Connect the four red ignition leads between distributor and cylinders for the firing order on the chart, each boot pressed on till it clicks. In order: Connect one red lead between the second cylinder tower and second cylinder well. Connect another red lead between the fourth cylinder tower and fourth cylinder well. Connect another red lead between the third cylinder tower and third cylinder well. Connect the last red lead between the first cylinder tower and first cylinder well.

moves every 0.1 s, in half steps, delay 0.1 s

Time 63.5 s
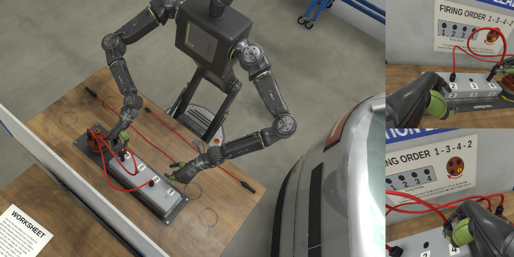C560 R458801394525569432407499464007t516531623i516560625m507545563r490543556l478542551e443761507 L511810381438571535549500587018t515476625i515430625m506457574r490460566l479461559e620747406

R502512504
R500508503
R500502503500500500500
hold
hold
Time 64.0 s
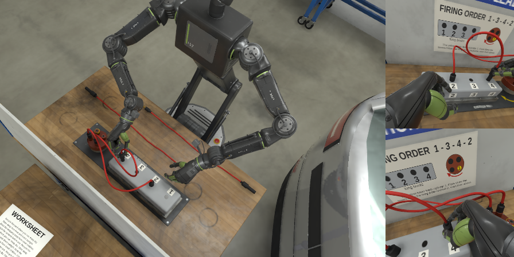C560 R458803394525569432407499464008t516530623i516561625m507545563r490543556l478542551e444762507 L511810381438571535549500587018t515476625i515430625m506457574r490460566l479461559e620747406

hold
R500502503
R500510503
R500518503e507504495
R500522503e507504495
R499530504
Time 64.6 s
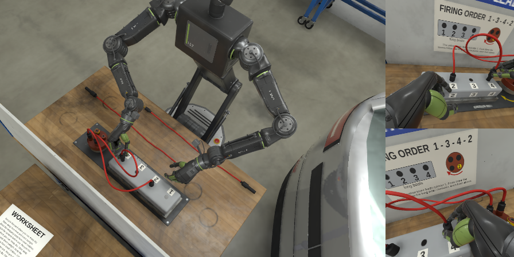C560 R458805394525569432407498464008t517530623i516561625m507545563r490543556l478542551e444762507 L511810381438571535549500587018t515476625i515430625m506457574r490460566l479461559e620747406

R502538504t501530488
R503540503
R502544504
R503552503
R503542503
